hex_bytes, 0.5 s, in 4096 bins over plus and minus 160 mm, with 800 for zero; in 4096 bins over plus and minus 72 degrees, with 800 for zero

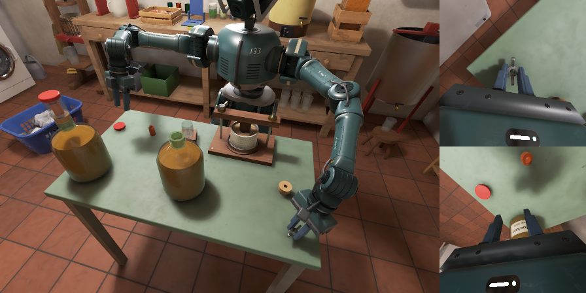R -375 475 724, -14 97 -20, 82 0 -57, 46. L 229 605 284, -27 96 -11, -39 -1 92, 21. Base. Camera 1400, 1 69 72, 100 -2 0

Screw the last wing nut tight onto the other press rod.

80080080080080080094D7BEB8A37F7917F397BFFF800800800
